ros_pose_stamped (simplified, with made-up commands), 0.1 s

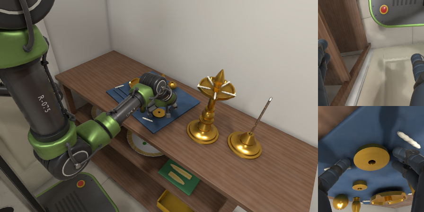R 511 -131 849, 13 32 -94, -88 48 5, 67, tips 0 -43 145, 12 42 146, -12 41 147. L 159 206 677, 17 -3 -98, -97 17 -17, 126, tips 0 75 145, 12 -74 147, -12 -74 147. Base. Camera 31 -569 1466, 55 51 -67, 72 -69 7
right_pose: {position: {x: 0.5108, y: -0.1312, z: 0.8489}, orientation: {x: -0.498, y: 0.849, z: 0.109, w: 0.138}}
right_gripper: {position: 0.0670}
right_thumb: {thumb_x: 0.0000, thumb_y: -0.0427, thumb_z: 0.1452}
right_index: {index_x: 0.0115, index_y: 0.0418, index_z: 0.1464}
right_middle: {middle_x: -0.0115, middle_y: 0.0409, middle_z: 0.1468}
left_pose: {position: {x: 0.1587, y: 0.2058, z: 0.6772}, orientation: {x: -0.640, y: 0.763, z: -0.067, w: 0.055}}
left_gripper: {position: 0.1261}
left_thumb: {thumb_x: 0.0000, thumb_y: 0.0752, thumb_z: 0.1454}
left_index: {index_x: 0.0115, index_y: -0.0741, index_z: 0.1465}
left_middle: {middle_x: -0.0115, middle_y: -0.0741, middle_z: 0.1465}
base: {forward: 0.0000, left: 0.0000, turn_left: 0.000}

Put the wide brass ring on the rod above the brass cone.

right_pose: {position: {x: 0.5102, y: -0.1309, z: 0.8465}, orientation: {x: -0.499, y: 0.849, z: 0.111, w: 0.136}}
right_gripper: {position: 0.0437}
right_thumb: {thumb_x: 0.0000, thumb_y: -0.0312, thumb_z: 0.1452}
right_index: {index_x: 0.0115, index_y: 0.0307, index_z: 0.1464}
right_middle: {middle_x: -0.0115, middle_y: 0.0289, middle_z: 0.1468}
left_pose: {position: {x: 0.1590, y: 0.2059, z: 0.6771}, orientation: {x: -0.640, y: 0.763, z: -0.067, w: 0.055}}
